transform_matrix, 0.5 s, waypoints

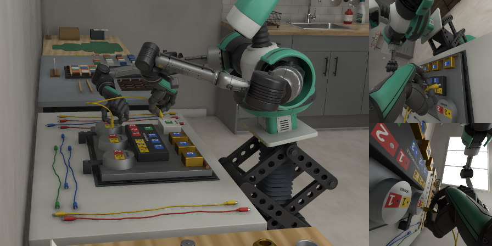R 591 21 128, 40 69 -61, -85 52 3, 0, tips 19 36 107, 20 57 107, 6 45 62, -10 43 56, -22 42 51. L 479 250 224, 20 -28 -94, 83 56 1, 1, tips 19 -35 106, 19 -56 108, 7 -45 64, -10 -43 57, -22 -42 51. Base. Camera 810 1820 680, -24 -93 -29, -97 24 4
right matrix: -0.340 -0.852 0.398 0.591 -0.502 0.522 0.689 0.021 -0.795 0.034 -0.605 0.128; gripper: 0.000; thumb: 0.019 0.036 0.107; index: 0.020 0.057 0.107; middle: 0.006 0.045 0.062; ring: -0.010 0.043 0.056; little: -0.022 0.042 0.051
left matrix: -0.525 0.828 0.198 0.479 0.778 0.561 -0.282 0.250 -0.345 0.006 -0.939 0.224; gripper: 0.001; thumb: 0.019 -0.035 0.106; index: 0.019 -0.056 0.108; middle: 0.007 -0.045 0.064; ring: -0.010 -0.043 0.057; little: -0.022 -0.042 0.051
base: 0.000 0.000 0.000

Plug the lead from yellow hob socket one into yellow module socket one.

right matrix: -0.337 -0.851 0.403 0.591 -0.500 0.524 0.689 0.022 -0.798 0.031 -0.602 0.124; thumb: 0.019 0.039 0.106; index: 0.020 0.053 0.105; middle: 0.006 0.045 0.063; ring: -0.010 0.043 0.057; little: -0.021 0.042 0.052
left matrix: -0.524 0.828 0.198 0.478 0.779 0.561 -0.282 0.249 -0.345 0.006 -0.939 0.225; gripper: 0.000; thumb: 0.019 -0.039 0.104; index: 0.020 -0.051 0.105; middle: 0.007 -0.044 0.064; ring: -0.011 -0.043 0.056; little: -0.021 -0.041 0.052
